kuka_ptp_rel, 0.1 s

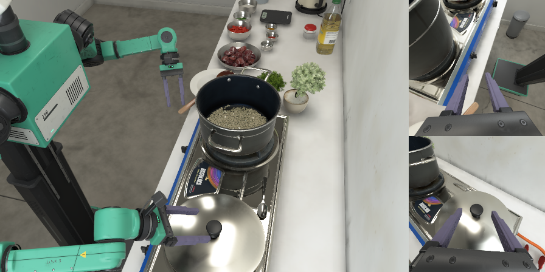R joints 13 60 -24 100 -98 34 -27, 536 -175 217, 67 47 -57, 58 -82 0, 70. L joints -30 33 40 104 -98 94 -86, 316 305 162, 25 -57 -78, -92 -40 0, 40. Torso joints 862. Camera 678 -569 988, -19 65 -73, 97 25 -3

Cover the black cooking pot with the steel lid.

; hold
